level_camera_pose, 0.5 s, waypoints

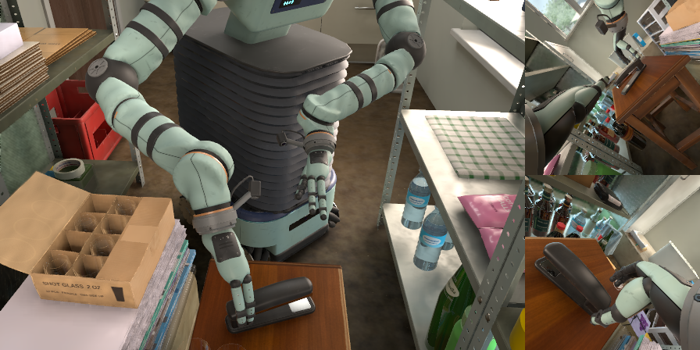R -34 522 447, 5 100 1, 32 0 -95, 63, tips 13 1 105, 18 77 106, 3 77 106. L 101 522 669, 0 93 -37, 3 37 93, 24, tips 46 -87 63, 23 -121 81, 4 -126 89. Camera 1012, 0 55 83, 100 0 0
R491631362505600501532500405063t500500500i500500500m500500500 L525631417500593463503537593024t500500500i500500500m500500500

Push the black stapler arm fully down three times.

R485610369505600502532500405081t500488499i500512499m500513500 L525630417499593464503536593023m500498497
